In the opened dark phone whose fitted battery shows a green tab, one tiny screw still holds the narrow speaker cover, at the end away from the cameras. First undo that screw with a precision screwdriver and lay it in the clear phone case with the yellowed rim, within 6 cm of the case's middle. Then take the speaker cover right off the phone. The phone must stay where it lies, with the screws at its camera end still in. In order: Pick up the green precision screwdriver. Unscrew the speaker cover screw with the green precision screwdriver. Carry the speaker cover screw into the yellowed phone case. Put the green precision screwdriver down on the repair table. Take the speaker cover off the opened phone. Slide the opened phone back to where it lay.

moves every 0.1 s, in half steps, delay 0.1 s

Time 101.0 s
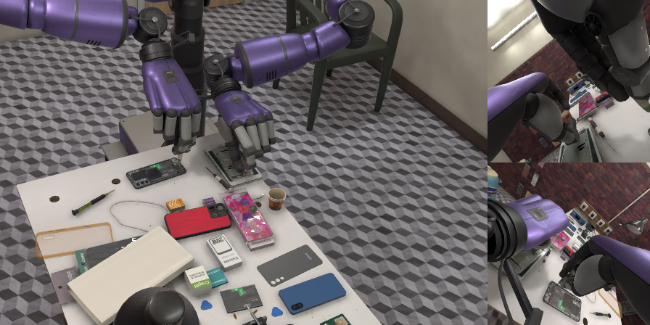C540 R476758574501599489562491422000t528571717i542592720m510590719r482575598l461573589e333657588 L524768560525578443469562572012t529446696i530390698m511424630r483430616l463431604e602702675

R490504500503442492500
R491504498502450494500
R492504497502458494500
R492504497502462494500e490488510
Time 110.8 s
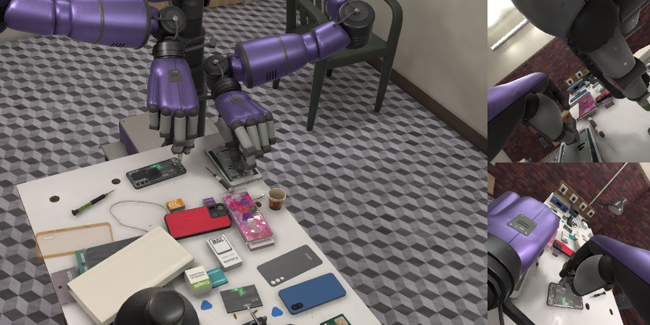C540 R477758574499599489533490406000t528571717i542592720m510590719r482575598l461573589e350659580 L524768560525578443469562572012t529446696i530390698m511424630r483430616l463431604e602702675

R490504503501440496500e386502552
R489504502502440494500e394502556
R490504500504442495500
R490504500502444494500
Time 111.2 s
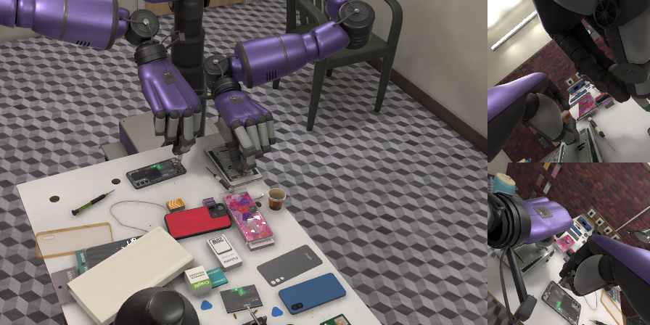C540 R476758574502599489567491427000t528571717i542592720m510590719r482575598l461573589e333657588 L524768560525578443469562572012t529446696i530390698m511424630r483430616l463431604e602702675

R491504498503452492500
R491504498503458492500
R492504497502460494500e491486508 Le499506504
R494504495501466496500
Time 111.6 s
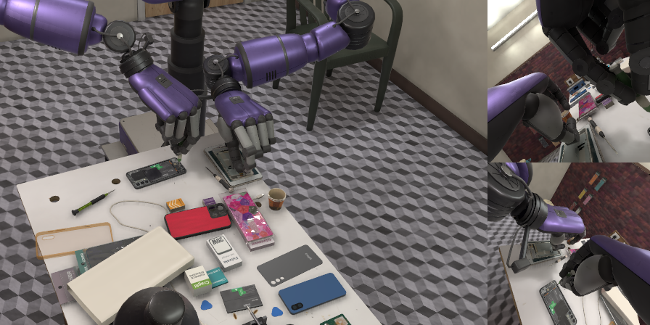C540 R475758574507600493592491463000t528571717i542592720m510589718r482575598l461573589e319655597 L524768560525578443469562572012t529446696i530390698m511424630r483430616l463431604e602702675

R495504496502470497500
R496504499502472497500
R495504496501472498500
R497504498500470500500e526506479
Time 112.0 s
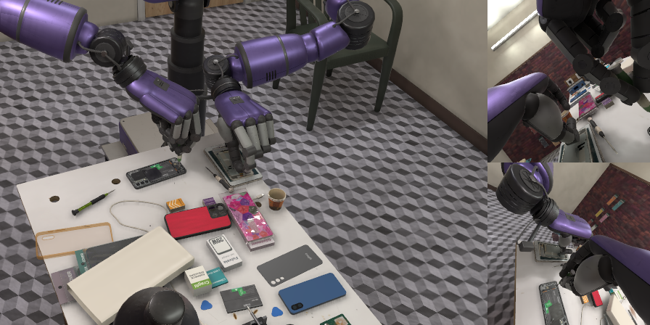C540 R475758574510599495598490485000t528571717i542592720m510589718r482575598l461573589e318652598 L524768560525578443469562572012t529446696i530390698m511424630r483430616l463431604e602702675

R497504498502470501500e528524476
R497504498503470500500
R497504498503468500500e532532474 Le499506502
R498504499503462500500
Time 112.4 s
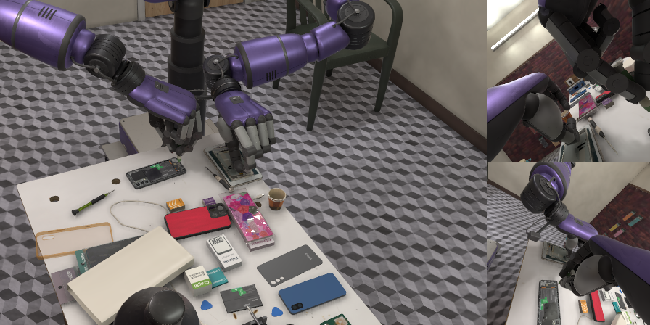C540 R475758573510599497599490509000t528571717i542592720m510589719r482575598l461573589e320655597 L524768560525578443469562572012t529446696i530390698m511424630r483430616l463431604e602702675

R497504500503458500500
R498504499502452501500
R500504497502446501500e581518448
R502504497502442501500
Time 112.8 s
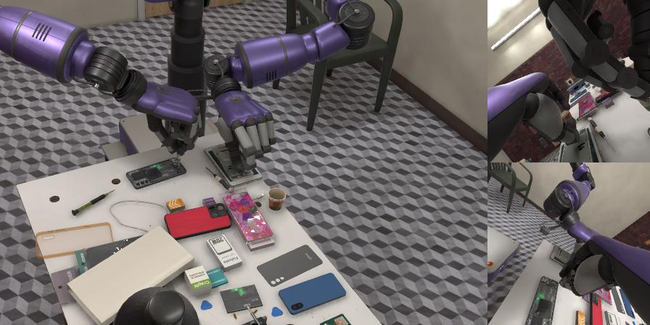C540 R474758573511599501590489541000t528571717i542592720m510589719r482575598l461573589e326661592 L524768560525578443469562572012t529446696i530390698m511424630r483430616l463431604e602702675

R502502497500442503500
R501504498502442504500e615510443
R502504497501440506500
R505502496499440504500
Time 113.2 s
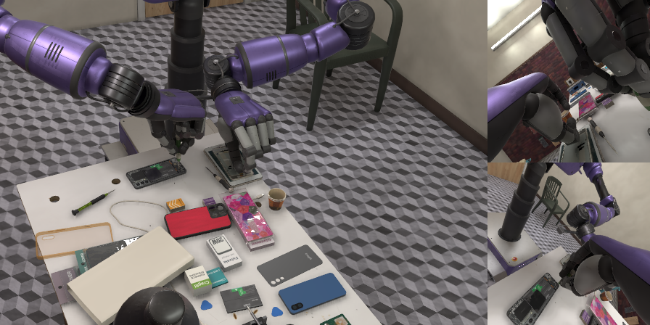C540 R474758572511599507558488581000t528571717i542592720m510589719r482575598l461573589e346663581 L524768560525578443469562572012t529446696i530390698m511424630r483430616l463431604e602702675

R506504499499440504500e631508455
R503504500498440506500
R506502499498440506500
R506504502498440506500e633506472
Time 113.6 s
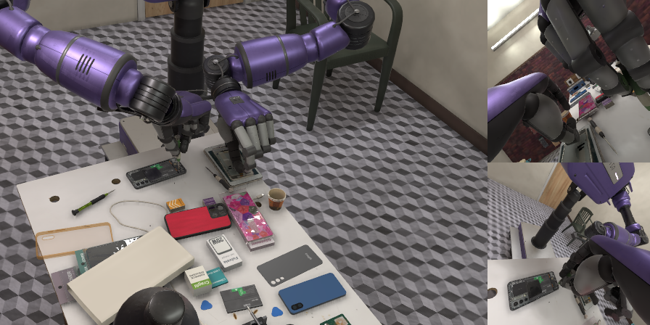C540 R475758571508599511521488597000t528571717i542592720m510590719r482575598l461573589e362664576 L524768560525578443469562572012t529446696i530390698m511424630r483430616l463431604e602702675

R504504501497442508500e634488478
R504502501495448506500
R504502501496456505500e596498492
R502504501496466505500
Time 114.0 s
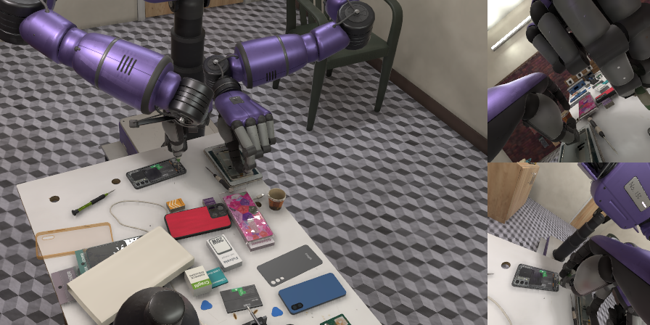C540 R475758571502599513478488597000t528571717i542592720m510590719r482575598l461573589e381661572 L524768560525578443468562572012t529446696i530390698m511424630r483430616l463431604e602702675

R502502501498476503500
R501504506498486503500
hold
R499500502
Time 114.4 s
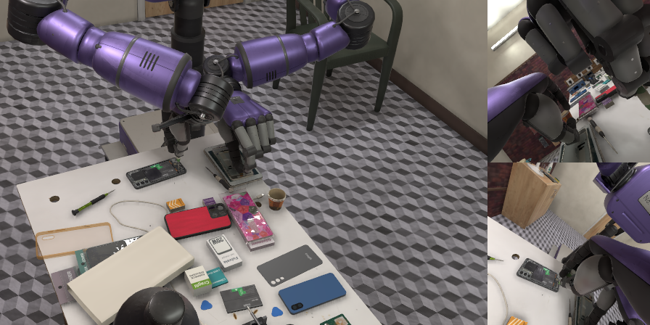C540 R476758571499599512459489591000t528571717i542592720m510589719r482575598l461573589e389660571 L524768560525578443468562572012t529446696i530390698m511424630r483430616l463431604e602702675

R499496502
R499492502
R498488503
R498488503
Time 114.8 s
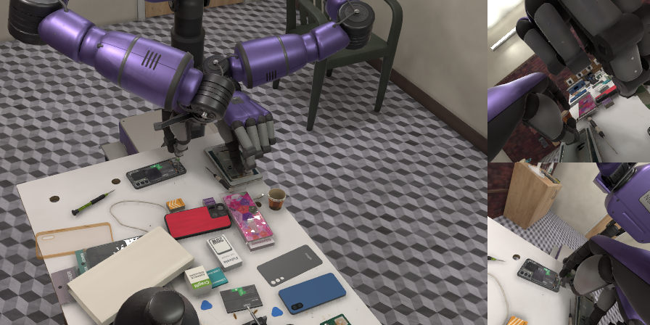C540 R475757571498599511459489591000t528571717i542592720m510590719r482575598l461573589e389660571 L524768560525578443469562572012t529446696i530390698m511424630r483430616l463431604e602702675

R499492502
R499496502502512501500
R498496503502526501500e497508500
R495496504500544500500
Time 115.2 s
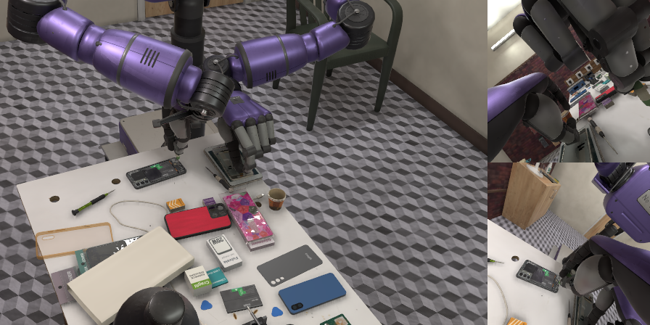C540 R475756571498599511463489592000t528571717i542592720m510590719r482575598l461573589e388660571 L524768560525578443468562572012t529446696i530390698m511424630r483430616l463431604e602702675

R493494502500560497500
R492492504501574496500
R489492504501586496500
R491492506502592494500e370516533
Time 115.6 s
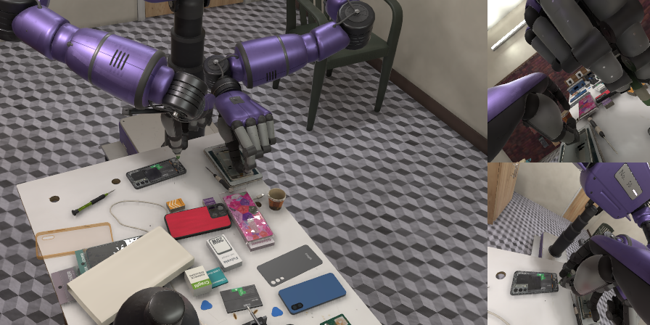C540 R475755572501600509513491599000t528571717i542592720m510590719r482575598l461573589e364661575 L524768560525578443469562572012t529446696i530390698m511424630r483430616l463431604e602702675

R492490507500592493500e372508542
R494490508502588491500e380506548
R495490506500580490500
R495492506499572492500
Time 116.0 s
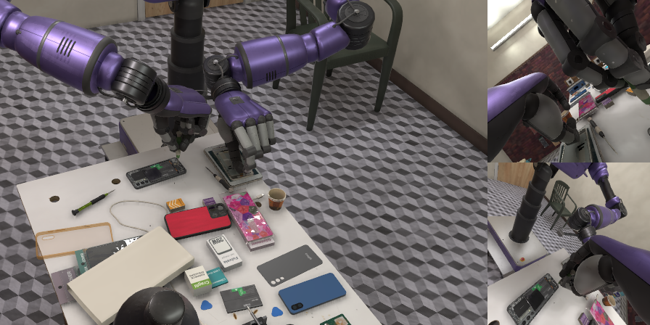C540 R475754572506600505568492573000t528571717i542592720m510590719r482575598l461573589e342659583 L524768560525578443469562572012t529446696i530390698m511424630r483430616l463431604e602702675

R497492508500562493500
R497494508500550493500e458498526
R498494506499542494500e471492518
R498494506499538494500
